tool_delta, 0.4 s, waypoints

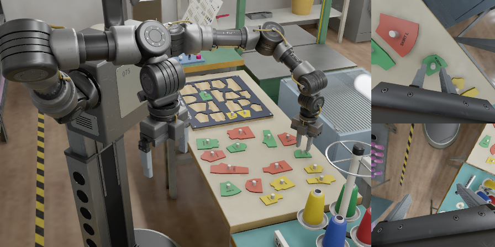R -54 599 790, 0 100 0, 65 0 76, 110. L 455 992 1383, 0 100 0, 74 0 -67, 32. Base. Camera 1033, -1 54 84, 100 1 0

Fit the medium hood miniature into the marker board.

R500500500 L500500522
